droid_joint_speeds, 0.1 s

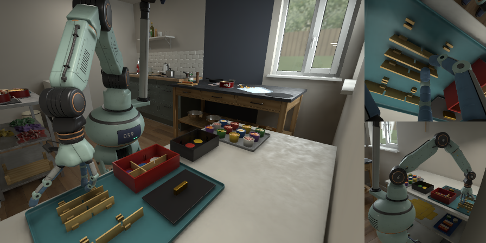R joints 41 39 96 9 39 -139, 375 -353 844, 0 0 -100, -1 100 0, 79, tips 0 -111 126, 13 8 146, -13 8 146. Torso joints 263. Base. Camera 882 -470 1194, -64 69 -33, 73 68 0

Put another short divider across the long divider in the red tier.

[0.00, 0.08, -0.01, 0.02, -0.07, -0.02, 0.45, 0.000, 0.000, 0.000, 0.000, 0.000, 0.000, 0.000, 0.000, 0.000, 0.000, 0.000, 0.000, 0.00]
